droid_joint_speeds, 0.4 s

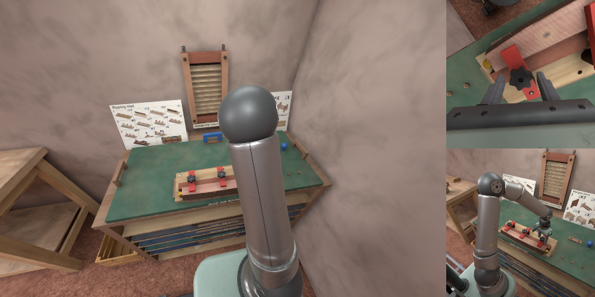R joints -25 25 -44 120 25 44 166, 454 -93 126, 0 0 -100, 37 93 0, 55. Torso joints 572. Base. Camera 14 134 718, 71 -14 -69, -19 -98 0

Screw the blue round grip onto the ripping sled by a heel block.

[0.16, -0.02, 0.02, -0.24, -0.12, 0.22, -0.72, 0.50, 0.001, 0.000, 0.000, 0.000]
